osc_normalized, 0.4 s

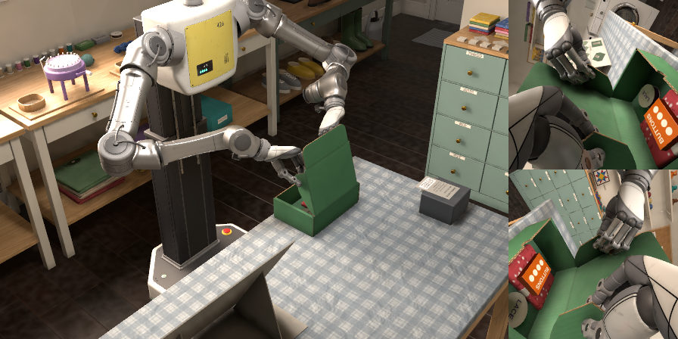R 636 -165 1044, 60 6 -80, 14 97 18, 0, tips 18 46 131, 24 59 134, 6 59 134, -12 63 133. L 640 31 1045, 59 -8 -80, -11 98 -18, 0, tips 18 -48 131, 23 -61 134, 6 -60 134, -12 -69 131. Base. Camera 1545 -1327 2059, -57 61 -55, 74 67 -4

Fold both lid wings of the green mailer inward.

[-0.113, 0.001, -0.154, -0.008, -0.483, 0.006, 1.00, 0.000, 0.000, 0.000, 0.004, 0.008, 0.002, 0.000, 0.000, 0.000, 0.001, -0.051, -0.017, -0.114, 0.002, -0.156, -0.013, -0.483, 0.007, 0.99, 0.000, 0.000, 0.000, 0.000, 0.000, 0.000, 0.000, 0.000, 0.000, -0.001, 0.013, -0.003, 0.000, 0.000, 0.000]
